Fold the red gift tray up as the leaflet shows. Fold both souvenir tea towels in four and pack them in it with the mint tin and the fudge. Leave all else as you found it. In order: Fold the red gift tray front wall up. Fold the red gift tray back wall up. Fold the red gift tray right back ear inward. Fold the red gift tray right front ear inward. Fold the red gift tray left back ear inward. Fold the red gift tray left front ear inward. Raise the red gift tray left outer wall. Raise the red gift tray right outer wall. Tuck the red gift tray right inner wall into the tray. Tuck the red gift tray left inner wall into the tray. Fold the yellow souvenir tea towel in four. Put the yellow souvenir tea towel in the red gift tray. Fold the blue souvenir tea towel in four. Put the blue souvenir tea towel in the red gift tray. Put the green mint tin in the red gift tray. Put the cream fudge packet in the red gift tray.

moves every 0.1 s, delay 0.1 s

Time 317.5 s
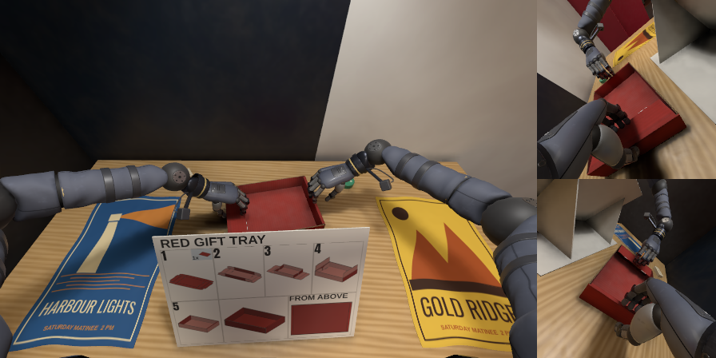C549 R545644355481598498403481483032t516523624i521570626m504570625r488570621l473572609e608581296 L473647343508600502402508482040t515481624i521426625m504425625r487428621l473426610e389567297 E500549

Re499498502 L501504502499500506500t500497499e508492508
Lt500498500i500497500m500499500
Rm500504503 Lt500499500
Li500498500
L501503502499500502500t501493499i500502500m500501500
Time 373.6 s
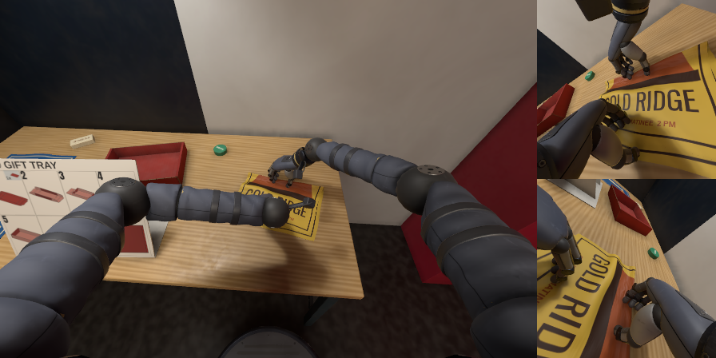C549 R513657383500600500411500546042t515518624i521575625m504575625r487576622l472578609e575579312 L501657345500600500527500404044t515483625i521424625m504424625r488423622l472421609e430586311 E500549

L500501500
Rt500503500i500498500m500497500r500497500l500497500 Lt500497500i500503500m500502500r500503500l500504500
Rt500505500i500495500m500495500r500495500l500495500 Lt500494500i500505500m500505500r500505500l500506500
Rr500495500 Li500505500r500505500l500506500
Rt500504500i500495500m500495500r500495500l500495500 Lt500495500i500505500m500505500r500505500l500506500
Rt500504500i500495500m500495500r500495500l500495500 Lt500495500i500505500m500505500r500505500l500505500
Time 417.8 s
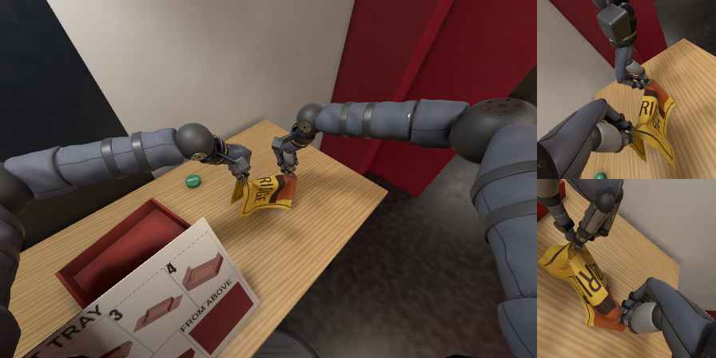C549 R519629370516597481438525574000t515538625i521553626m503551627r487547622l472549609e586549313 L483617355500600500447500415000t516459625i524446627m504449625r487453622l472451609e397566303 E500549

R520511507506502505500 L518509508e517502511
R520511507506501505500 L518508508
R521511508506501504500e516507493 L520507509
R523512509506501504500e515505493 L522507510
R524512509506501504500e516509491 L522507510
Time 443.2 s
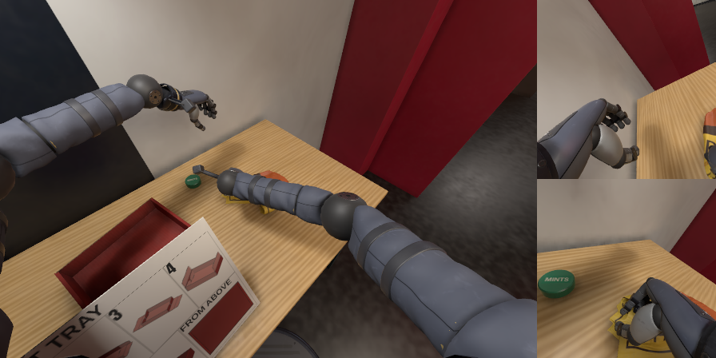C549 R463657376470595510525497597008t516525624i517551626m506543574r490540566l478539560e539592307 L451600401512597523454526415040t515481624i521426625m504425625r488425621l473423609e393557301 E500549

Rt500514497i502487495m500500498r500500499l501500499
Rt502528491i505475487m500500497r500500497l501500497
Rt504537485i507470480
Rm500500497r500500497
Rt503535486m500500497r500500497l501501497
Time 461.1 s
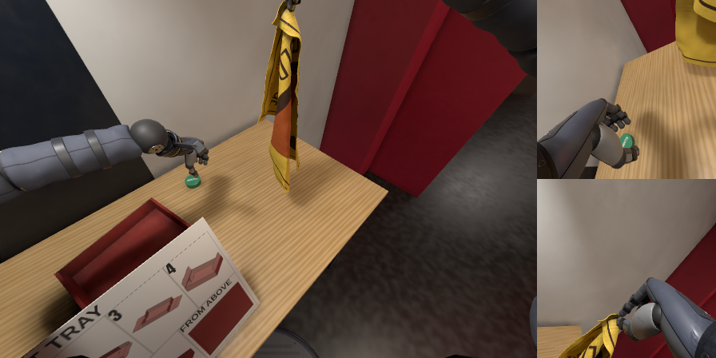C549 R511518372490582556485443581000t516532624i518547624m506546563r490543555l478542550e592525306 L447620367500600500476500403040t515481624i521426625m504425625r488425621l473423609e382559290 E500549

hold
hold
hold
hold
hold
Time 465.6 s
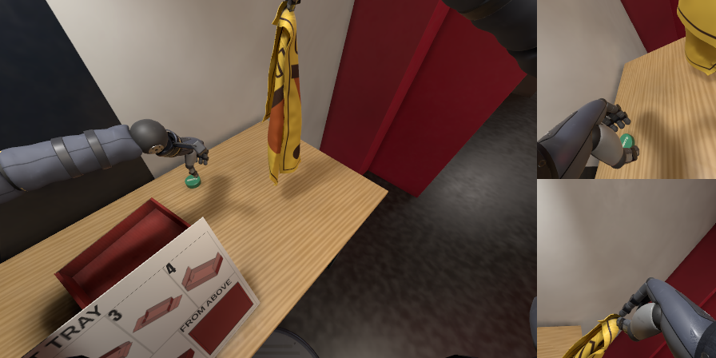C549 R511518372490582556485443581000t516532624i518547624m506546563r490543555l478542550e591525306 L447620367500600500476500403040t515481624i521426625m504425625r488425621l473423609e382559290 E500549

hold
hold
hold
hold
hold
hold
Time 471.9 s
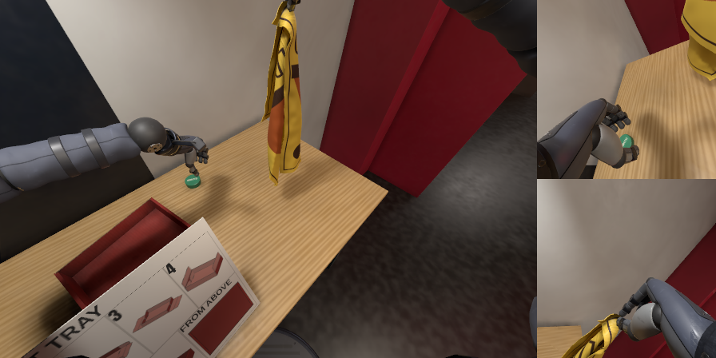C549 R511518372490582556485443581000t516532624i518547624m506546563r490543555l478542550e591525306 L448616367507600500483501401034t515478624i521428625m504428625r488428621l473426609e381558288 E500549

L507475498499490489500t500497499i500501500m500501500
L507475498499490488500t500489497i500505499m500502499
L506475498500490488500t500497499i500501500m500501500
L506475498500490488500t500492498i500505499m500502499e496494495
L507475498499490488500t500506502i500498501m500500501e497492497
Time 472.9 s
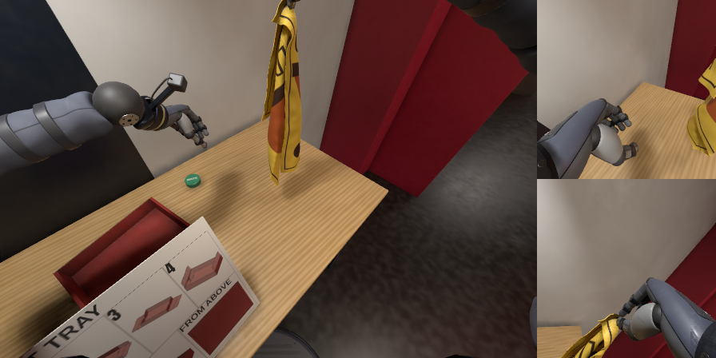C549 R511517372490582556485443581000t516532624i518547624m506546563r490543555l478542550e591524306 L459588366547587511522501402030t515475625i521431626m504430625r488430621l473428609e378554285 E500549

L518481498504491489500
L518480498504490489500
L518480498504490489500
L518481498504490489500
L518481498504490489500
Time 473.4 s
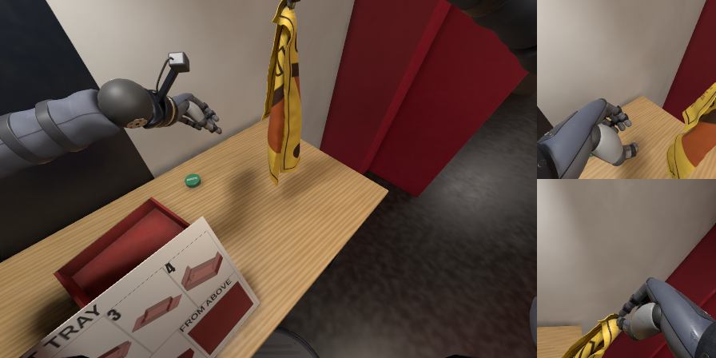C549 R511517372490582556485443581000t516532624i518547624m506546563r490543555l478542550e591524306 L468578365559576526538502407030t515475625i521431626m504430625r488430621l473428609e380554288 E500549

L519481498504490489500
L518481499504490489500e511498512
L519487501504492491500
L519494502504493492500
L519499503504493493500
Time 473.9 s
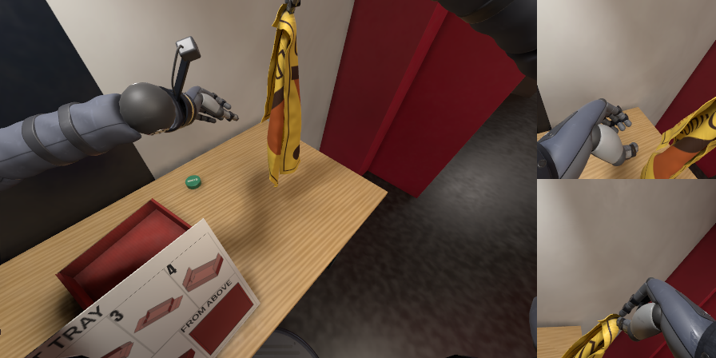C549 R511519372490582556486443581000t516532624i518547624m506546563r490543555l478542550e592525306 L478571366566562542553500415030t515475625i521431626m504430625r488430621l473428609e385556294 E500549

L519497504504493494500
L519497504504493494500
L518497503504493494500
L512498502503496496500
Le503499503
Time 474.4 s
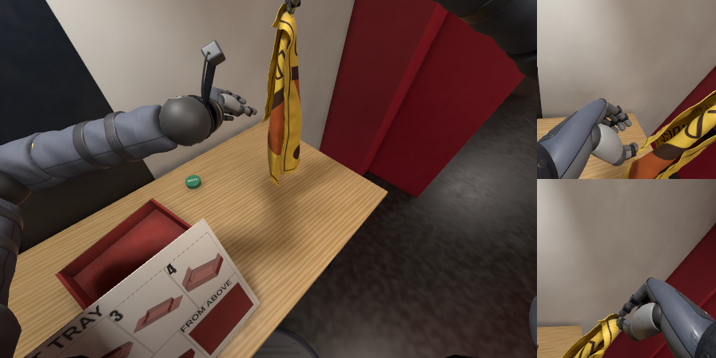C549 R511519372490582556485443581000t516532624i518547624m506546563r490543555l478542550e592525306 L488569368567550555563500423030t515475625i521431626m504430625r488430621l473428609e395561302 E500549

hold
hold
hold
hold
hold
hold
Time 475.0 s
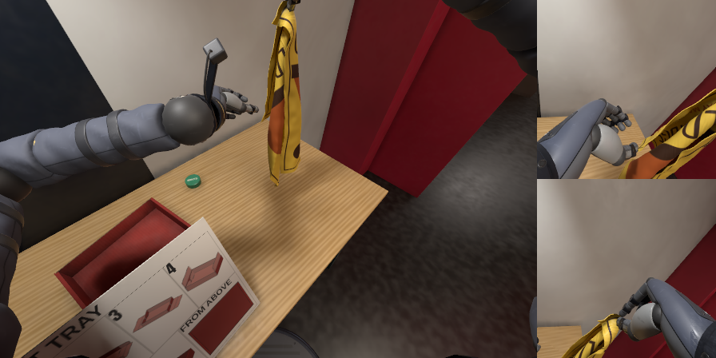C549 R511517372490582556485443581000t516532624i518547624m506546563r490543555l478542550e591525306 L488568368567550555564500423030t515475625i521431626m504430625r488430621l473428609e396560303 E500549

hold
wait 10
L504502500
L507504500
L509505501
L510505502
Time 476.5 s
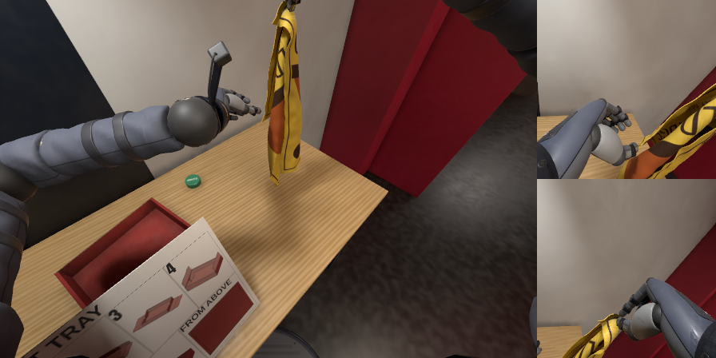C549 R511518372490582556485443581000t516532624i518547624m506546563r490543555l478542550e591525306 L490569368567550555564500423030t515475625i521431626m504430625r488430621l473428609e398561304 E500549

L509506504
L508506506
L508506507
L508506508
L509506508
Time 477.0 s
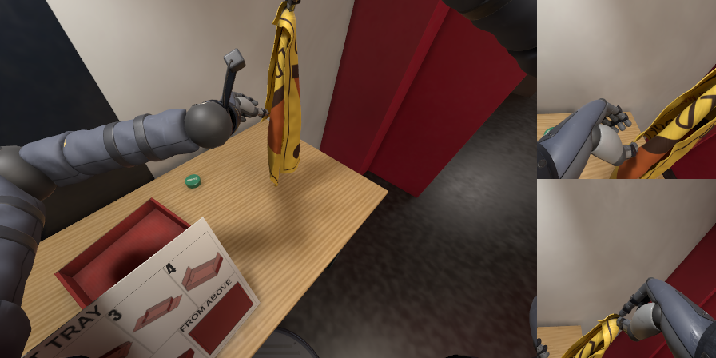C549 R511518372490582556485443581000t516532624i518547624m506546563r490543555l478542550e591525306 L495572371567550555564500423030t515475625i521431626m504430625r488430621l473428609e402563306 E500549

L509506508
L508507508e510499505
L507506507e508500504
L505503504e506500503
Le502501501
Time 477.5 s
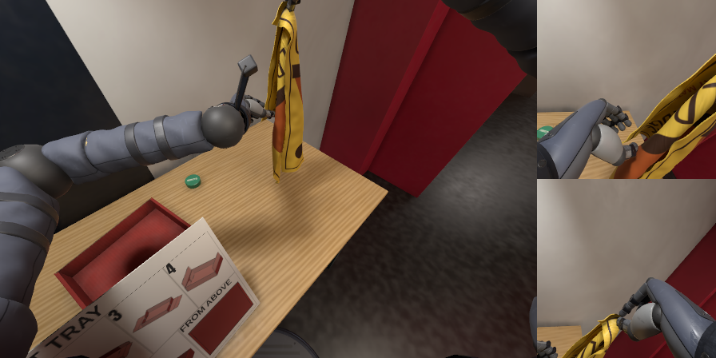C549 R511518372490582556485443581000t516532624i518547624m506546563r490543555l478542550e591525306 L499576376567550555564500423030t515475625i521431626m504430625r488430621l473428609e407564309 E500549

hold
hold
hold
hold
hold
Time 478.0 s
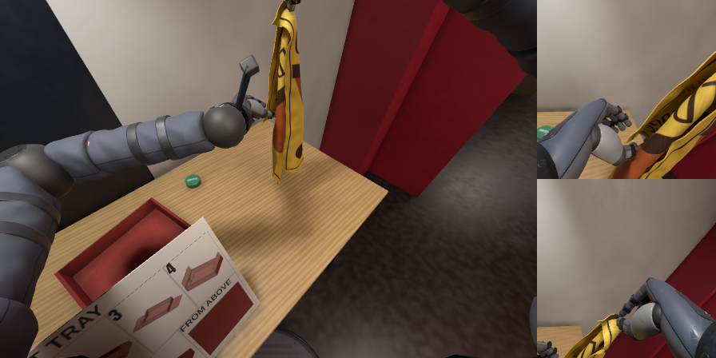C549 R511517372490582556485443581000t516532624i518547624m506546563r490543555l478542550e591525306 L500575376567550555564500423030t515475625i521431626m504430625r488430621l473428609e407564309 E500549

hold
hold
hold
hold
hold
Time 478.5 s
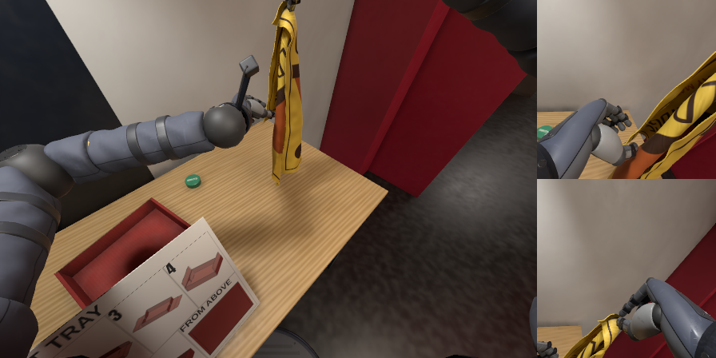C549 R511518372490582556485443581000t516532624i518547624m506546563r490543555l478542550e591525306 L500575376567550555564500423030t515475625i521431626m504430625r488430621l473428609e407564309 E500549

hold
hold
hold
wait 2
L500499501t500494500i500506500m500505500r500505500l500505500
L501498501
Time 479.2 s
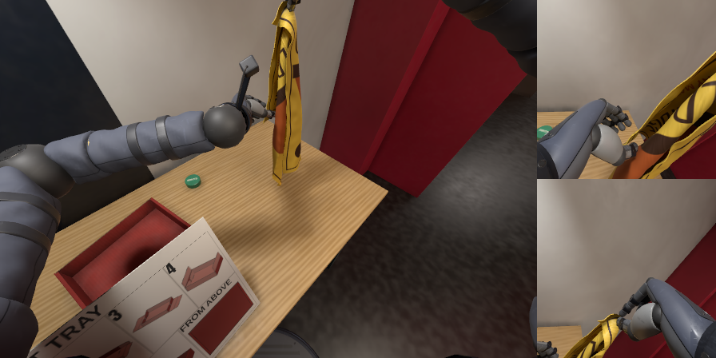C549 R511518372490582556485443581000t516532624i518547624m506546563r490543555l478542550e591525306 L500575376567550555564500423030t515475625i521431626m504430625r488430621l473428609e407564309 E500549

Li500506500m500505500r500505500l500505500
Lt500495500i500506500m500505500r500505500l500505500
Lt500496500i500506500m500505500r500505500l500505500
Lt500495500i500506500m500505500r500505500l500505500
Lt500495500i500507500m500505500r500505500l500505500
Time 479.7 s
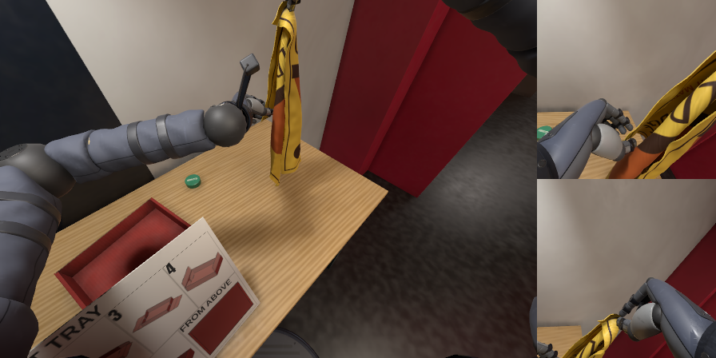C549 R511518372490582556485443581000t516532624i518547624m506546563r490543555l478542550e591525306 L500575376567550555564500423012t516467625i521440626m504439625r488439621l472437609e408564309 E500549

Lt499495500i500507500m500505500r500505500l500505500
Lt499495500i500507500m500505500r500505500l500505500
Lt500495500i500507499m500506500r500505500l500505500
Lt500495500i500506498m500506500r500505500l500505500
Lt500492499m500506499r500505500l500505500
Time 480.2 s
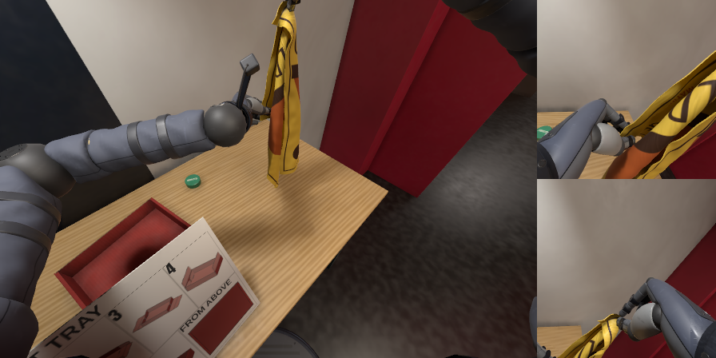C549 R511518372490582556485443581000t516532624i518547624m506546563r490543555l478542550e591525306 L500575376567550555564500423001t515462625i521448626m504446626r487446622l472444609e408564309 E500549

Lt500496499m500507499r500505500l500506500
Lt501488496i499507498m500504498r500505500
Lt503475490i498514495m501507496
Lt505463482i497521491m501510494
Lt505461480i498522490m501511494
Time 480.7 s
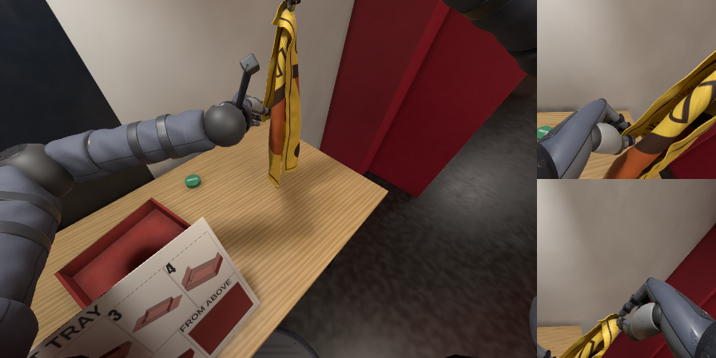C549 R511518372490582556485443581000t516532624i518547624m506546563r490543555l478542550e591525306 L500575376567550555564500423000t514462625i521449626m504449626r487453622l472451609e408564309 E500549

hold
Lt506462480
hold
hold
hold
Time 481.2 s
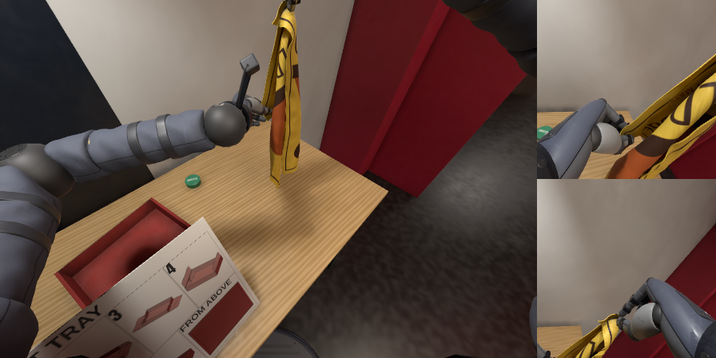C549 R511518372490582556485443581000t516532624i518547624m506546563r490543555l478542550e591525306 L500575376567550555564500423000t513460625i521448626m501449626r487453622l472451609e408564309 E500549

Li498523489
hold
hold
hold
Li497523489
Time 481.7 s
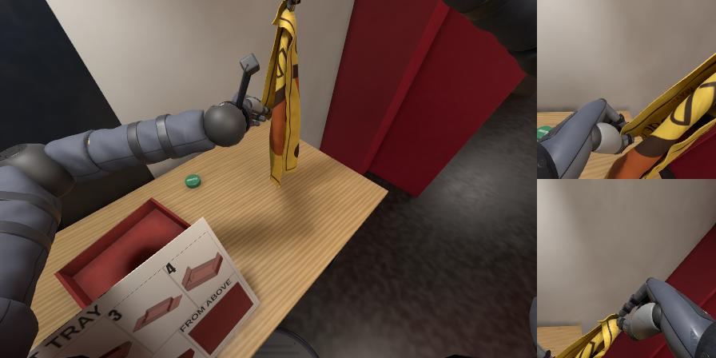C549 R511518372490582556485443581000t516532624i518547624m506546563r490543555l478542550e591525306 L500575376567550555563500423000t514460625i521448626m501449626r487453622l472451609e408564309 E500549

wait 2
L499499500500500501500
R503502499 L492496500499503505500
R505505498 L485493500498505508500
R506506498499500500500 L482491500497507510500
R505505498 L481491500496507510500
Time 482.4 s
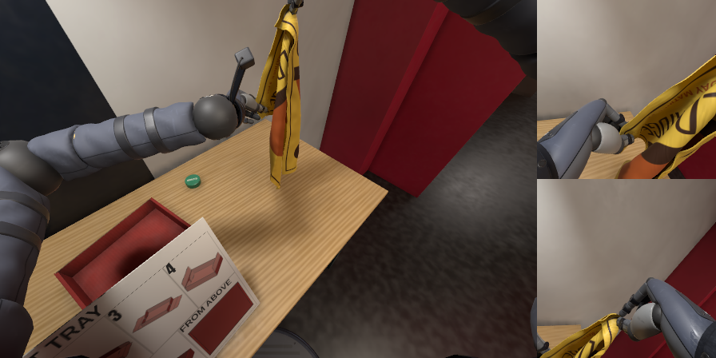C549 R512519372490582556486443581000t516532624i518547624m506546563r490543555l478542550e593525305 L496573376565556550559503420000t514459625i522448626m501449626r487453622l472451609e404561308 E500549

R506505498499500499500 L481491500496507510500
R507506498498500499500 L482491500497507510500e486481492
R507506498 L482491500497507511500
R506505497 L483491500497507511500
R507506497499500500500e508501496 L485489500499509511500
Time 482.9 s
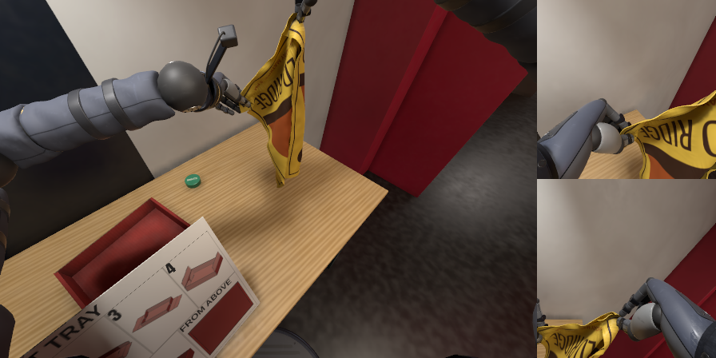C549 R515522371490584554485445582000t516532624i518547624m506546563r490543555l478542550e596527304 L485569376559572538547508412000t514459625i522448626m501449626r487453622l472451609e397552303 E500549

R508508497498500500500 L488486502501510512500
R508508496498500500500 L489484503502510513500
R508508496498500500500 L490484502503510513500
R508508496498500499500 L490484502503511513500
R508509496498500499500 L490484502502511513500
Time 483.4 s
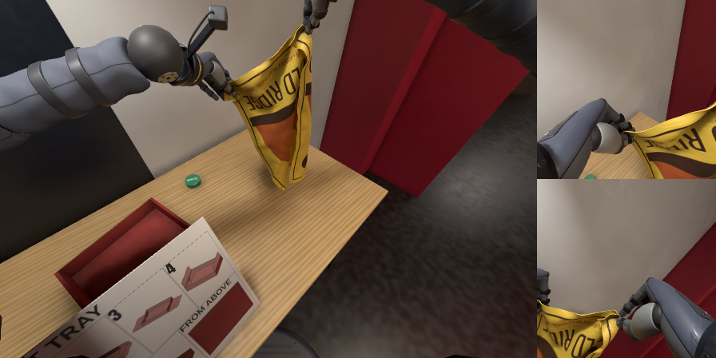C549 R520526369490585551485448584000t516532624i518547624m506546563r490543555l478542550e600529303 L478562376547583530527519406000t514458624i522448626m501450625r487453622l472451609e393545300 E500549

R508509496498500500500 L489483503502510512500
R508508496498500500500 L490483502503510512500
R508506496 L495481502505510511500
R507506495499500500500 L499478503506509510500e502487499
R506506494 L501477503506508509500e504486500
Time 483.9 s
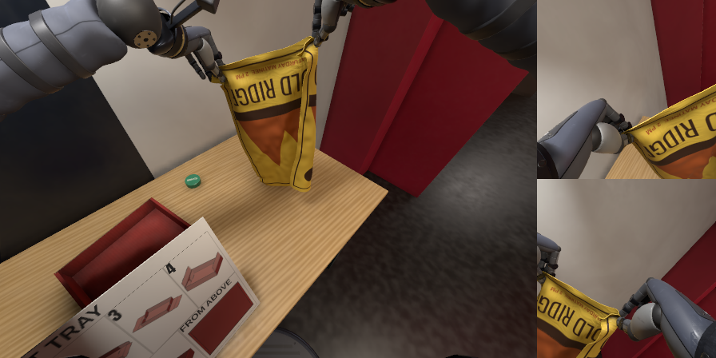C549 R524531367491587549485450585000t516532624i518547624m506546563r490543555l478542550e604531301 L474553378533590528503529404000t513458624i522448626m501450625r487453622l472451609e392539298 E500549

R507505494498500499500 L502476502507508508500e504487500
R507505494 L502476502507508508500
R506505493 L501476503507508509500
R506506494499500500500 L501476503507508509500t506465481
R506505495 L502478502506507508500
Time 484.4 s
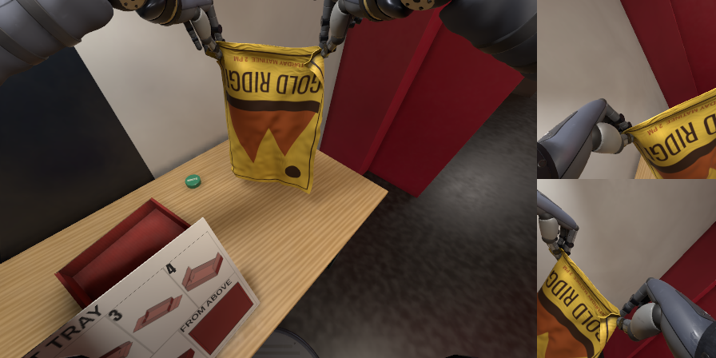C549 R527534363492588547484452586000t515532624i518547624m506546563r490543555l478542550e608533298 L474540380523591535483539410000t513458624i522448626m502450625r487453622l472451609e394533298 E500549

R504503497499500500500 L501486501504504505500
hold
hold
hold
hold
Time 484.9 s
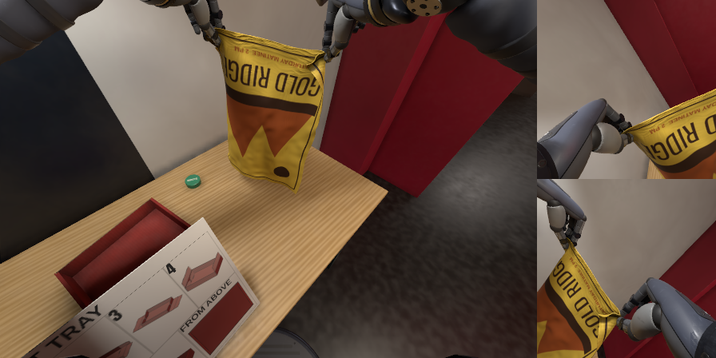C549 R529535362491588546484453587000t515532624i518547624m506546563r490543555l478542550e609534297 L474535380519590539476542413000t513458624i522448626m502450625r487453622l472451609e395530299 E500549

hold
hold
hold
hold
hold
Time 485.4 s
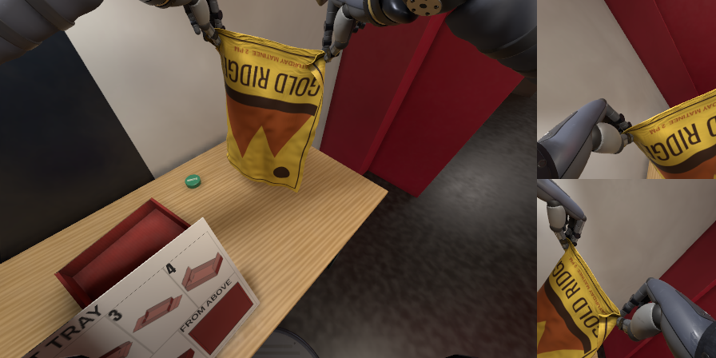C549 R529535362491588546484453587000t515532624i518547624m506546563r490543555l478542550e609534297 L474535380519590539476542413000t513458624i522448626m502450625r487453622l472451609e395530299 E500549

hold
hold
hold
hold
hold
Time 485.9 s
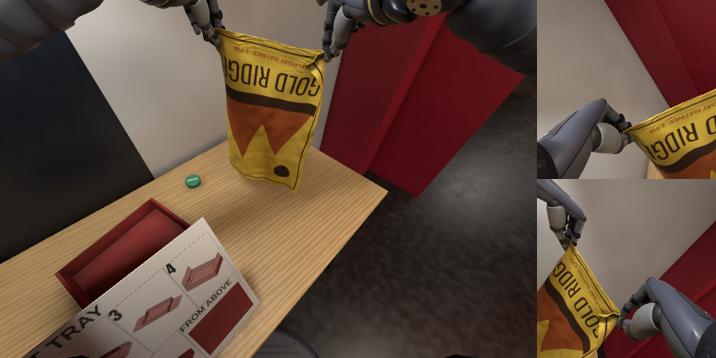C549 R529535362491588546484453587000t515532624i518547624m506546563r490543555l478542550e609534297 L474535380519590539476542413000t513458624i522448626m502450625r487453622l472451609e395530299 E500549

hold
hold
hold
hold
hold
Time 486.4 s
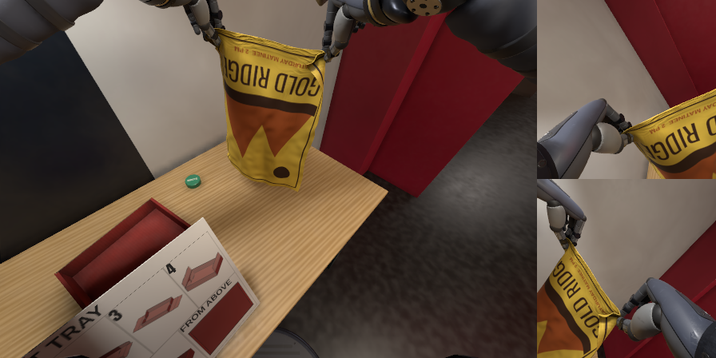C549 R529535362491588546484453587000t515532624i518547624m506546563r490543555l478542550e609534297 L474535380519590539476542413000t513458624i522448626m502450625r487453622l472451609e395530299 E500549

hold
hold
hold
hold
hold
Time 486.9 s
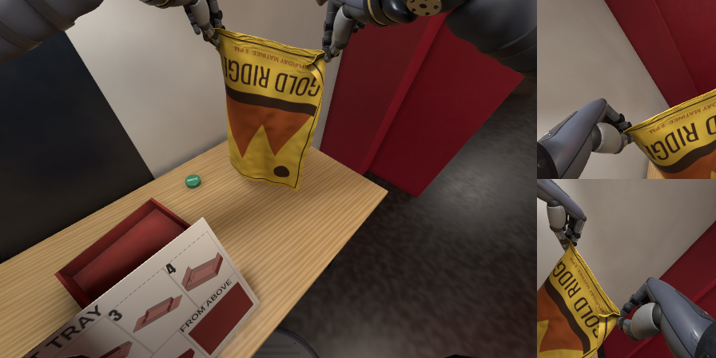C549 R529535362492588546484453587000t515532624i518547624m506546563r490543555l478542550e609534297 L474535380519590539476542413000t513458624i522448626m502450625r487453622l472451609e395530299 E500549

hold
hold
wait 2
B500500499
B500500492
B500500480
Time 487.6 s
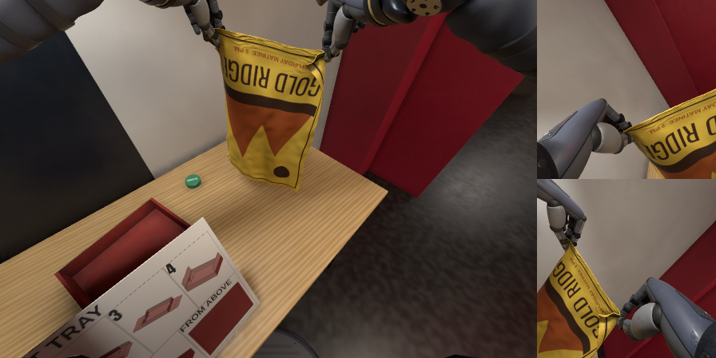C549 R529535362492588546484453587000t515532624i518547624m506546563r490543555l478542550e609534297 L474535380519590539476542413000t513458624i522448626m502450625r487453622l472451609e395530299 E500549

R502500499t501520494i503481491 B500500467
Rt502524492i504478489 L503499500 B500500456
Rt503527490i505475486 B500500447
Rt503531487i505472484 L502499500 B500500438
R501499499t503527490i505476487m500500499 L501500500 B500500432
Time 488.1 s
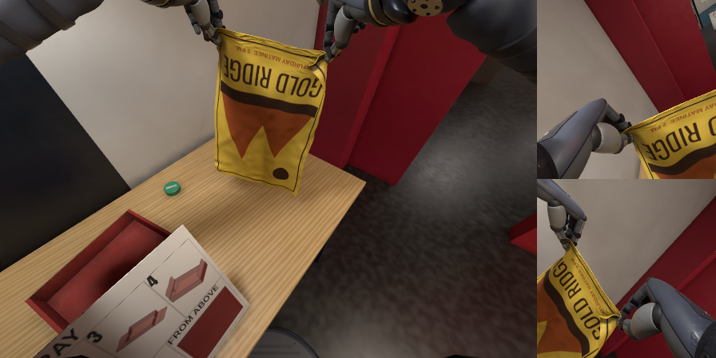C549 R529535362492588546484453587000t515532625i518546624m506546563r490543555l478542550e610534297 L475535380519590539476542413000t513458624i522448626m502450625r487453622l472451609e395530299 E500549

R501499499t502522492i504481490 L501500500500501500500 B500500427
Rt502518494i503485493 B500500424
B500500422
R501500499 B500500423
B500500426
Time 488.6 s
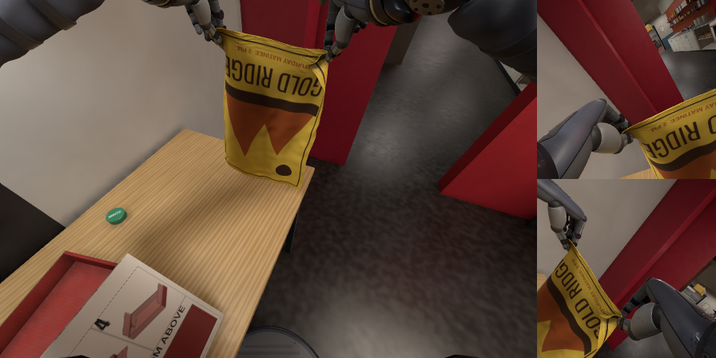C549 R529535362492588546484453587000t515532625i517547624m506546562r490543555l478542550e610534297 L475535380520590538475542413000t513457624i522448626m502450625r487453622l472451609e396530299 E500549

B500500431
B500500438
L498499499 B500500446
B500500456
R498499500 B500500467
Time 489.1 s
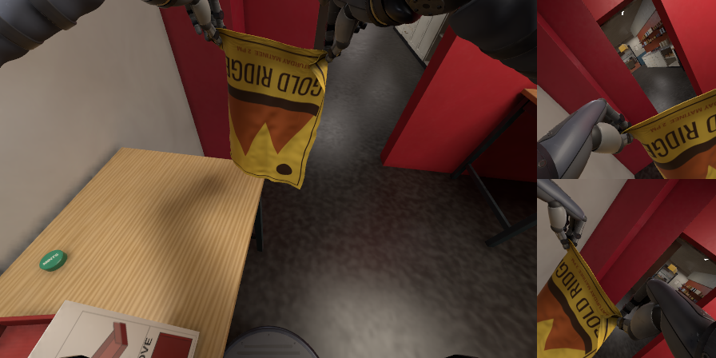C549 R529535362491588546484453587000t515532625i517547624m506546562r490543555l478542550e610534297 L475535380519590538475542413000t513457624i522448626m502450625r487453622l472451609e395530299 E500549

B500500479
L497500500 B501500491
R498500500 L496500500500499499500 B507500499
R498500500 B520500501
B536500501
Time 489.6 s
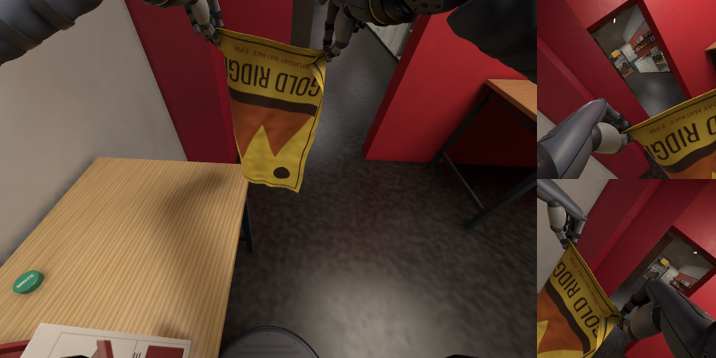C549 R529535362491588546484453587000t515532625i517547624m506546562r490543555l478542550e609534298 L474535380519590539476543413000t512457624i522448626m502450625r487453622l472451609e395530299 E500549

Rm500500501 B548500500
B553500500
B554500500
Rt502519493i503482491 B549500500
Rt502523492i504479489 B539500500
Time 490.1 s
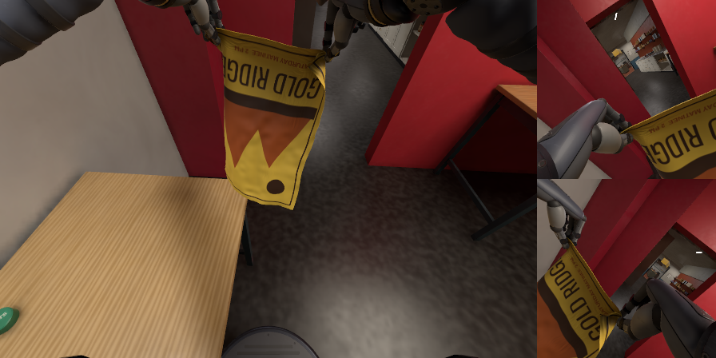C550 R529536362491588546484453587000t515532625i517547624m506546563r490543555l478542550e609534296 L474536380520590538476542412000t512457624i522448626m502450625r487453622l472451609e395530297 E500549

Rt503526490i505476487 B525500500
Rt503529488i505473484 B510500501
Rt504532486i506470482 B501500506
Rt504535484i507467479 B498500517
B499500529
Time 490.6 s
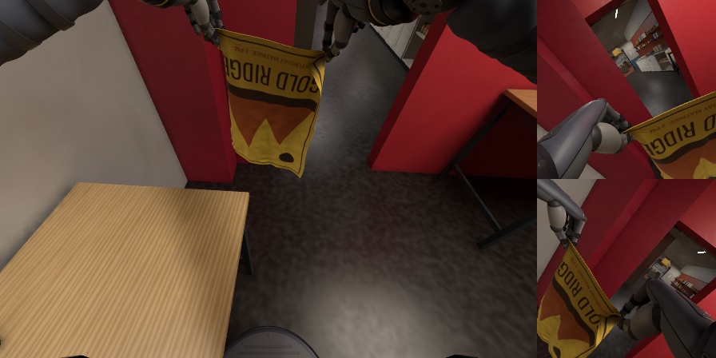C549 R529536362491588546484453587000t515533624i518547624m506546563r490543555l478542550e609534296 L474536380520590538476542412000t513457624i522448626m502450625r487453622l472451609e395530298 E500549

R497501502t503528489i505475486m500500499 L497501501 B500500541
Rt502520493i503482491l500501500 L496502503 B500500550
R498501502t502517494i503484492 B500500559
L498499498 B500500565
R499498496i503484492 B500500571
